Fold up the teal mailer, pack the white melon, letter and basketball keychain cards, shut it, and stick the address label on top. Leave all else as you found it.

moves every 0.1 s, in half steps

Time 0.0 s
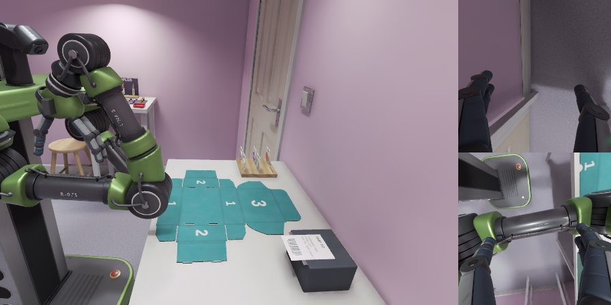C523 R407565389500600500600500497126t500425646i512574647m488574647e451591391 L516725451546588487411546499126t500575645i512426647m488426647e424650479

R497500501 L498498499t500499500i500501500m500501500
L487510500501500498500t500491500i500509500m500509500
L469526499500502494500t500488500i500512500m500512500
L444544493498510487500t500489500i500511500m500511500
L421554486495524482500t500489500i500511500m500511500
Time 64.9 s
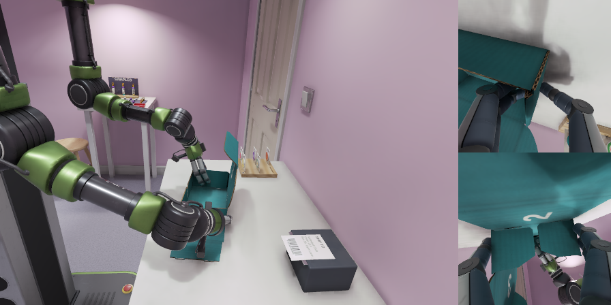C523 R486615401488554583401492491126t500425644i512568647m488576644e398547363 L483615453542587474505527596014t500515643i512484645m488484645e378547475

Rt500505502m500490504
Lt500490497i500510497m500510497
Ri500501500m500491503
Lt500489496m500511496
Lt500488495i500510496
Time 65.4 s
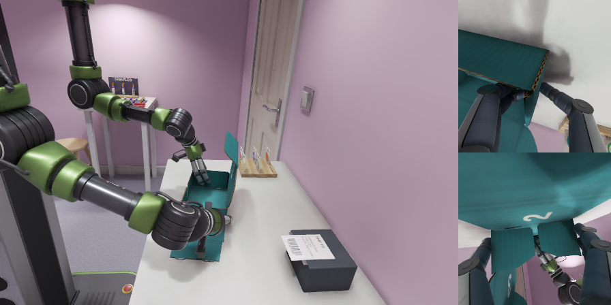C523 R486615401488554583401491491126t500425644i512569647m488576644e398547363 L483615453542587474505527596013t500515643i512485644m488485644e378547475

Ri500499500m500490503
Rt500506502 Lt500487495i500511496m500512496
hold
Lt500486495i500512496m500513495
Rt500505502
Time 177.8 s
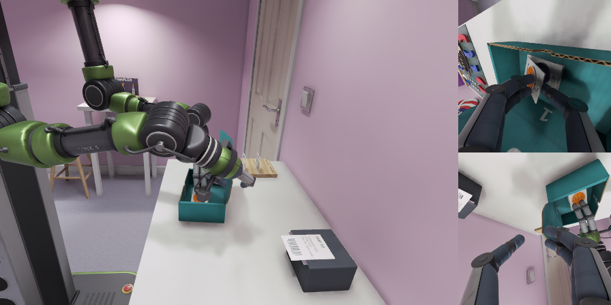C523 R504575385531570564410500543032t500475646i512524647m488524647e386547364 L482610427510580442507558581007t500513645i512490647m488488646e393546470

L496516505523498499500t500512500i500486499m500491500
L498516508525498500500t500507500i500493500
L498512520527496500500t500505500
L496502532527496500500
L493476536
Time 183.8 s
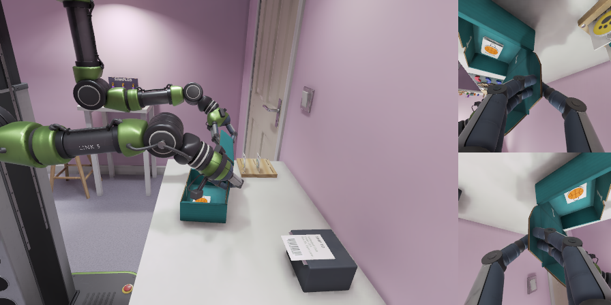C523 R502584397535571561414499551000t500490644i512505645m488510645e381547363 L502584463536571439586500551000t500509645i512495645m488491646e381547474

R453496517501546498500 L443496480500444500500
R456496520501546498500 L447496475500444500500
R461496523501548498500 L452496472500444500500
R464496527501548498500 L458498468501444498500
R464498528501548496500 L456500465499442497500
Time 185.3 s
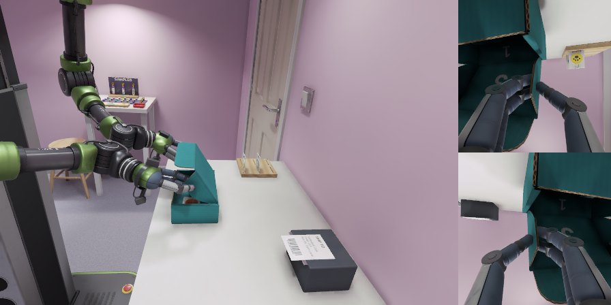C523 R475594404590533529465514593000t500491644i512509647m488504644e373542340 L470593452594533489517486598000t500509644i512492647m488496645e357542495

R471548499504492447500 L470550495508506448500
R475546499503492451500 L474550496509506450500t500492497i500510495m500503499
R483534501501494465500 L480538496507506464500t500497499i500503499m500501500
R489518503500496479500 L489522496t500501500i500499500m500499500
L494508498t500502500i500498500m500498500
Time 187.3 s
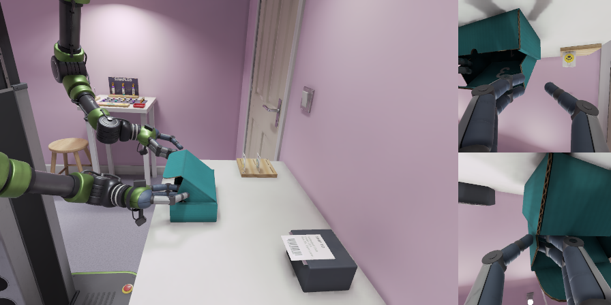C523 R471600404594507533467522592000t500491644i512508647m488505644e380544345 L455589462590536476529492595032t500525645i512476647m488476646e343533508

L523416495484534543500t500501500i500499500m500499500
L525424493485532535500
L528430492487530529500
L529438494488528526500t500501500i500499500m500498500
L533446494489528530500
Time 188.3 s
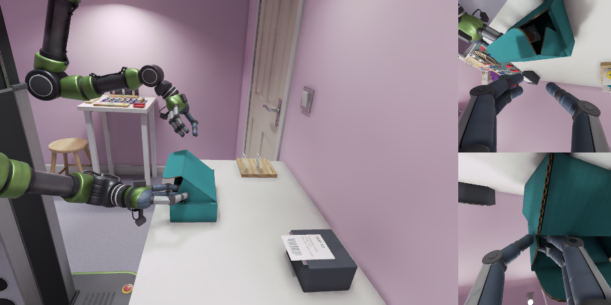C523 R471600404594507533467522592000t500491644i512508647m488505644e380545345 L468571456541565436558535573037t500528645i512474647m488474646e347541471

L565504460480548557500i500498500m500498500
L567518460480546557500
L569528459481544559500t500501500m500498500
L568536456481544559500i500499500
L568544456481544559500t500502500i500498500
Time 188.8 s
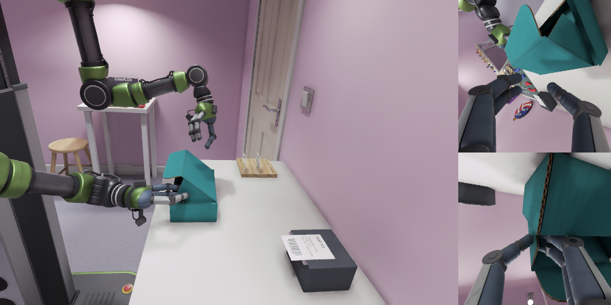C523 R471600404594508533467522592000t500491644i512508647m488505644e380545345 L481576447492562422557567548040t500529645i512472647m488472646e387547474

L564548457480542557500m500499500
L561554460481540555500t500502500i500498500m500498500
L552558460484536550500
Rt500506498i500487494 L547562458486532544500t500503500i500498500m500497500
L539576449490522531500t500502500
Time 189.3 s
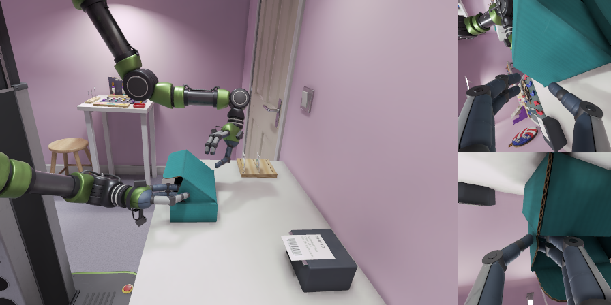C523 R471600404594508533467522592000t500491644i512508647m488505644e380544345 L492587439452543423539589526046t500532645i512469647m488469646e423537475

L535592442495512517500
L522580450
L510552469
hold
hold
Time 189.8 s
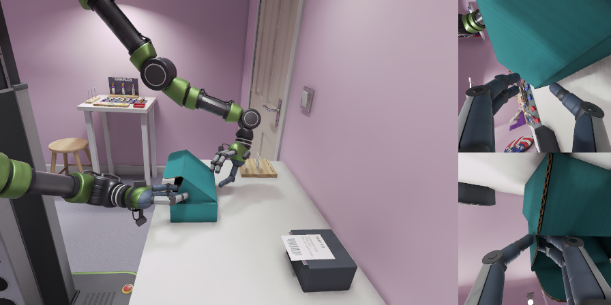C523 R471600404594508533467522592000t500491644i512508647m488505644e380544345 L496598431448539424535591523047t500533645i512469647m488468646e439526472

L498502499
hold
L498500499502502501500
L494506500505512497500
Rt500505498i500488494 L488514498509524492500
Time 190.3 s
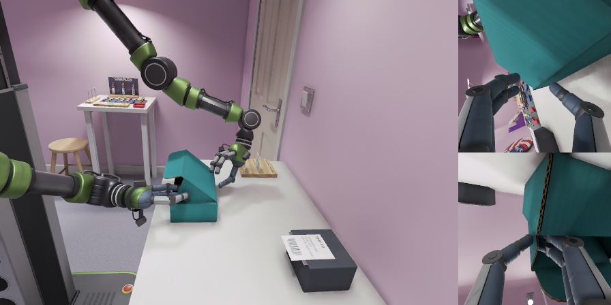C523 R471600404594508533467522592000t500491644i512508647m488505644e380544345 L495599431446541427536590523047t500533645i512469647m488468646e440526472

Rt500502499i500495498m500498499 L482520497517528485500
R497500501t500499500i500501500m500501500 L476522495523522480500
R497500501499500502500t500498500i500502500m500502500 L476516495521514481500
Rt500499500i500500499m500501500
R497498503t500499500i500501500m500501500
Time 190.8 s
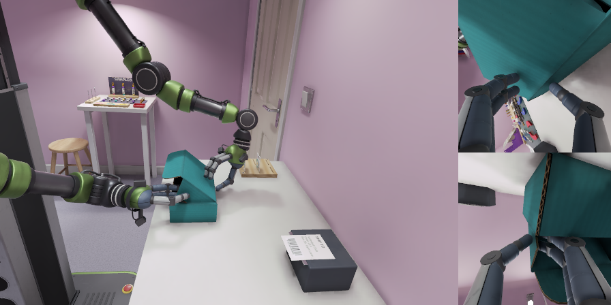C523 R471600404594508533466522592003t500488644i512510647m488506644e380544344 L492603431442554439548583528048t500533645i512468647m488468646e434530468

R497498503499502502500t500498500i500503500m500503500
R496496505t500491500i500510500m500510501 L496502499
Rt500494501i500505500m500506502
R479496500t500491501i500507500m500509502
R460498494t500496501m500506502 Li500502500
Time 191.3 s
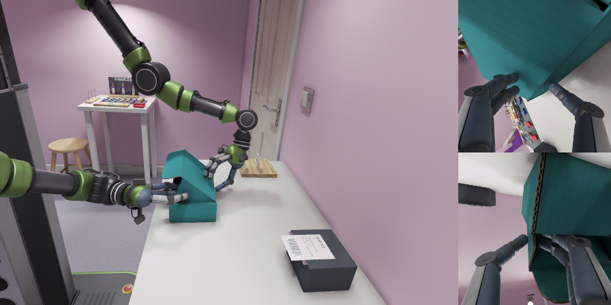C523 R470600405594509532467522592017t500481645i512517647m488514646e380544344 L492603431442555439549583528048t500533645i512467647m488468646e434530468

R442498490i500504500m500506501
R435496488t500501500i500501500m500502500 Li500503499
R419484477497498510500m500501500
R405470462494494519500i500499500
R416448486490490531500t500501500 Li500503500
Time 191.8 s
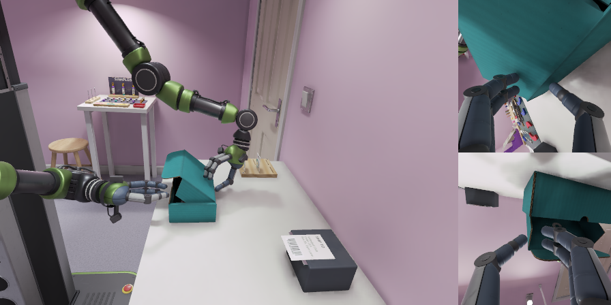C523 R454597401593515533465521591022t500480645i512519647m488519646e384542333 L492603431442554439549583528048t500533645i512467646m488468646e434530468

R440430530488488538500 Li500503500
R468418574489488543500
R482412599489488543500 Li500503500
R491430583492490533500 Li500503500
R494456553
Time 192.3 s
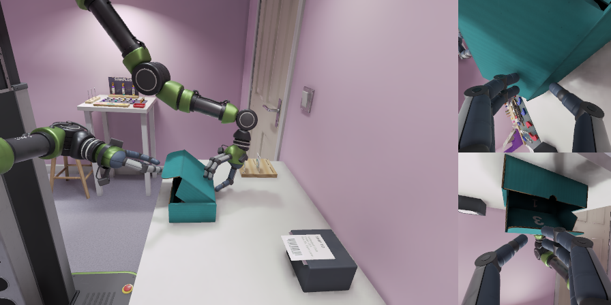C523 R449584413584540537454517587022t500480645i512519647m488519646e388539326 L492603431442554439548583528048t500533645i512468646m488468646e434530468

Li500504500
hold
hold
hold
R506498540498498512500
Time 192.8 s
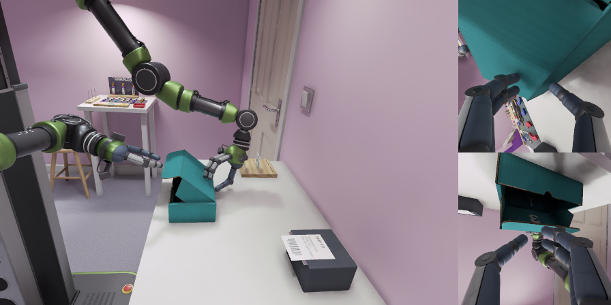C523 R449582416582543538452516586022t500480645i512519647m488519646e388539327 L492603431442554439548583528047t500533645i512468647m488468646e434530468

R514500576495494522500
R516514583495494522500
R513530565
R515548538499496502500 Li500503500
R521554519501498490500
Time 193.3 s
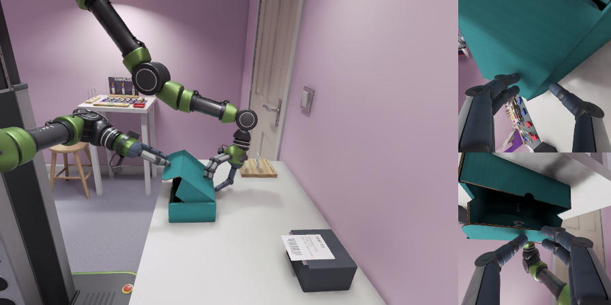C523 R452587428576552539448513584022t500480645i512519647m488519646e386543337 L492603431442554439548583528047t500533645i512469647m488468646e434530468

R535552509502498486500
R542546505502500488500 L496500499501500498500
R534540504 L493502496504498495500i500502500
R516538503t500499501 L488502492507498490500
R502536501 L484502491514498483500
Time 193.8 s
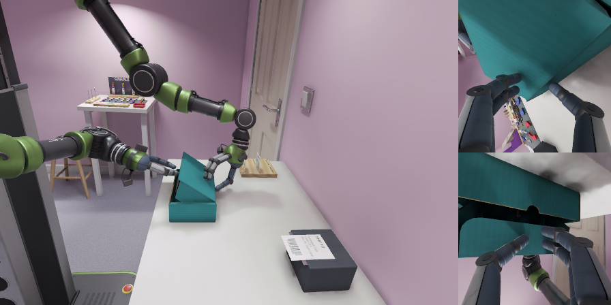C523 R458596429579547540449515584019t500483644i512519647m488519646e385544342 L491603430444558440551581530046t500533645i512471646m488468646e432531468

R494534500t500497502 L482502490517496480500i500499501
R490534499t500496502 L485502489520496477500i500498501
R489532501t500495502 L485504489522496477500i500497501
R489524501t500495502 L487506489522496477500i500497501
R487514500t500494501 L487506489520496477500i500497501
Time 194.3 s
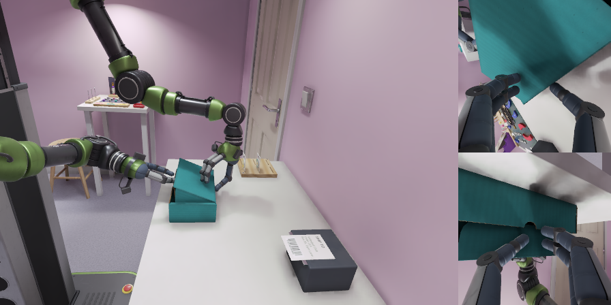C523 R456602429579546540449515584020t500482646i512519647m488519646e386545344 L490603429456573447561567542047t500533645i512470646m488468646e421538467

R484504499 L488508490519496479500i500497501
R482500498t500495501 L487508489519496479500
R480496498 L486512491519496479500
R482494497 L488510492517496480500i500499502
R486494498 L490510493513496485500i500500502
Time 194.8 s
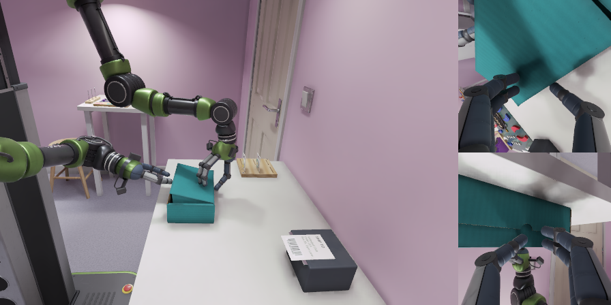C523 R453602429579547540449515584022t500480646i512519647m488519646e387545343 L489604429466583455567555550048t500533645i512468646m488468646e413541466

hold
hold
hold
Li500501501
Rt500499500
R495496496 L495504496500500500500
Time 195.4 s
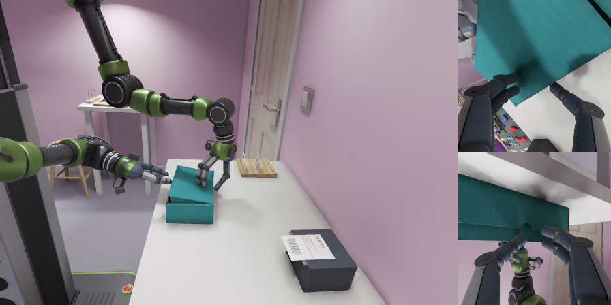C523 R452602429579547540449515584023t500478646i512519647m488519646e388545343 L489604428469585457569551552049t500533645i512467647m488468646e411542465

R471484480 L499488496491504508500i500502501
R449472457503502499500t500501500 L506468494482510517500
R451466428520510502500 L513448493475512526500i500501500
R473468406538520506500t500502499 L510442495476508528500i500500499
R496474392553528510500 L495452494489490522500
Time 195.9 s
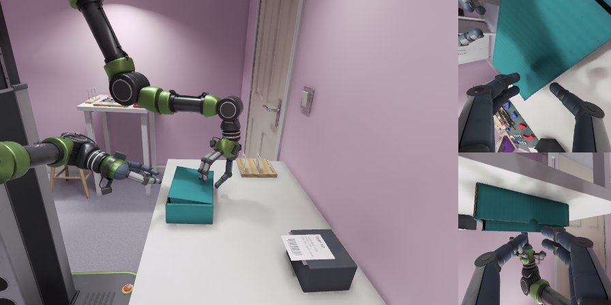C523 R446597419580544540452507588023t500479646i512519647m488519646e390542333 L490598427457576451564564543048t500533645i512469647m488468646e418539465

R510476388560532510500 L480464492504470514500
R521480387563532511500 L466476489517454507500
R528482391563532511500 L459480489522446505500
R537486401560530510500 L461484492522446505500
R544492413553530510500 L466486494520450504500
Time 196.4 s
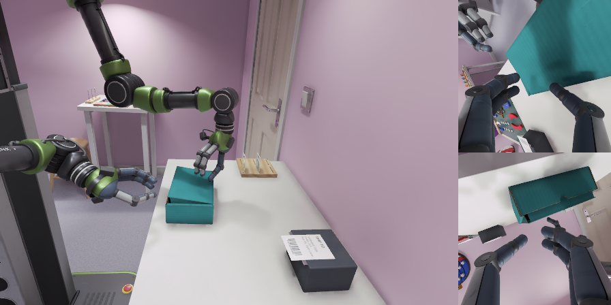C523 R450593397586533539472466590022t500480645i512519647m488519646e380533315 L485593425467577446545563563048t500533645i512468647m488468646e412541466

R549496423548526509500 L470488495520456504500
R554498435544524507500 L474490496518460503500
R556500440540522506500 L476492497516464503500
R560502448538520506500 L474492496514466502500
R569504446537520508500 L454494492512474502500
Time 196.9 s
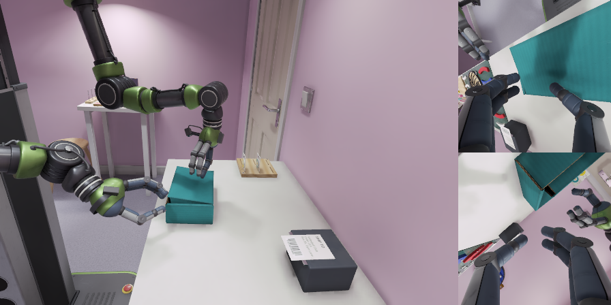C523 R461594384590527533489439579022t500480645i512519647m488519646e350530329 L480591424480583448523555580048t500533645i512468647m488468646e405543466

R580506445540520506500 L431498485
R593506443542522507500 L422504482504492501500
R606508441544524506500 L429520484
R621508442548526507500 L447534490
R629514444550528507500 L468542494
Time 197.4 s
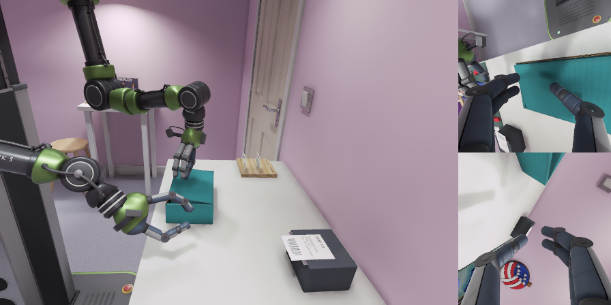C523 R479596373594523526503419558022t500480645i512519647m488519646e348537359 L467593421484585450517552583048t500533645i512468647m488468646e394546468

R634516448554528509500 L482544497
R634520454556528509500 L490542499
R637520459558530510500 L494534500
R636522467559530512500 L496522501t500501501
R636522475555528511500m500501500 L497510501t500503501
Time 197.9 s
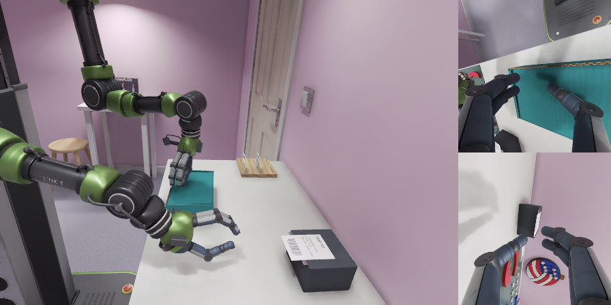C523 R504599363597519516515404525022t500480645i512519647m488519646e373545366 L466600421484585450517552584044t500529644i512468647m488468646e392546469

R638524489539520508500 L499492504t500506502
R622522498524512505500 L500476506t500508502
R583514503 L501460511t500508502
L509456524498498499500t500497501i500505500m500505500
L523462547498490499500t500495500
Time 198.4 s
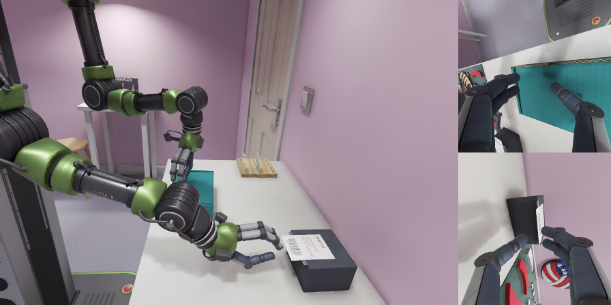C523 R528604361597520510520402502022t500480645i512519647m488519646e395547363 L466596423484585450517552583048t500534646i512469647m488469646e392546469

L537474568500482500500t500494499i500505500
L550482583500476500500t500493499i500505500m500505500
L556486589500474500500i500505500m500505500
L560488590500472500500t500495500i500505500
L550488581500476500500t500495500i500505500m500504500
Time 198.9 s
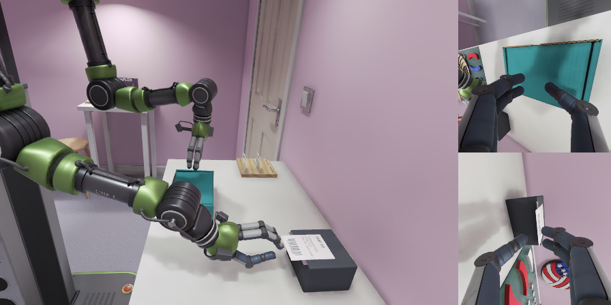C523 R528604361597521510521402502022t500480645i512519647m488519646e396547363 L476592438491585447504553585031t500524645i512477647m488476646e397546470

L533492554t500495500i500505500m500504500
Lt500495500i500505500m500504500
L503498509502496501500t500495500i500505500m500504500
Lt500495500i500505500m500504500
Lt500495500i500505500m500504500
